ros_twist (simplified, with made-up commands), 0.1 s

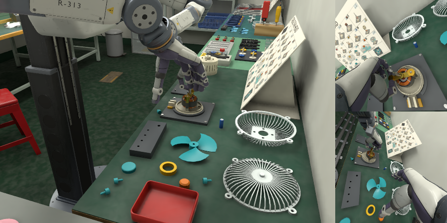R 458 -259 193, 0 -1 -100, 49 87 0, 96, tips 15 -12 123, 21 106 124, 4 106 125, -13 107 122, -28 104 102. L 431 34 63, -2 1 -100, -96 -26 2, 4, tips 16 -33 106, 21 -60 108, 6 -44 74, -10 -41 66, -22 -40 59. Base. Camera 628 -820 459, -28 83 -48, 95 32 0

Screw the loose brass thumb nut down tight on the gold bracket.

right_twist: {linear: {x: 0.000, y: 0.000, z: 0.000}, angular: {x: 0.00, y: 0.00, z: 0.00}}
right_gripper: {position: 0.096}
right_thumb: {thumb_x: 0.000, thumb_y: 0.000, thumb_z: 0.000}
right_index: {index_x: 0.000, index_y: 0.000, index_z: 0.000}
right_middle: {middle_x: 0.000, middle_y: 0.000, middle_z: 0.000}
right_ring: {ring_x: 0.000, ring_y: 0.000, ring_z: 0.000}
right_little: {little_x: 0.000, little_y: 0.000, little_z: 0.000}
left_twist: {linear: {x: 0.000, y: 0.000, z: 0.000}, angular: {x: 0.00, y: 0.00, z: 0.00}}
left_gripper: {position: 0.000}
left_thumb: {thumb_x: -0.010, thumb_y: -0.007, thumb_z: 0.001}
left_index: {index_x: 0.013, index_y: 0.010, index_z: 0.000}
left_middle: {middle_x: 0.000, middle_y: 0.000, middle_z: 0.000}
left_ring: {ring_x: 0.000, ring_y: 0.000, ring_z: 0.000}
left_little: {little_x: 0.000, little_y: 0.000, little_z: 0.000}
cmd_vel: {linear: {x: 0.000, y: 0.000}, angular: {z: 0.00}}
